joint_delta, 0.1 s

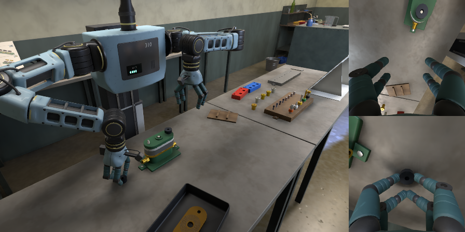R joints 91 75 -119 131 -107 75 -66, 314 -281 21, -9 -6 -99, 57 -82 0, 21, tips 19 -18 130, 19 19 130, -19 5 126, -19 -5 126. L joints 92 36 -84 128 -85 94 -74, 329 71 190, 1 0 -100, -97 -25 -1, 69, tips 18 42 131, 19 -42 131, -19 -43 131, -19 42 131. Torso joints 734. Base. Camera 834 -503 554, -63 60 -49, 70 72 -2

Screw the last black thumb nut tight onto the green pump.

R503503502502502503499485t500521491i500466482m500480488r500519488 L500498500500501501500501t500500500i500500500m500499500r500500500 B500500500
